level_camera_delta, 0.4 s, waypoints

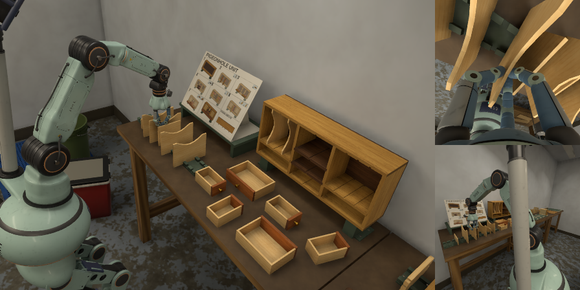R -217 837 1364, 0 100 -1, 60 0 -80, 1, tips 0 -12 146, 5 4 146, -6 4 145. Base. Camera 943, 3 57 82, 100 -6 0

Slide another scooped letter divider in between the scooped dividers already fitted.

R496442496500500500509t500518490i480487484m520488485
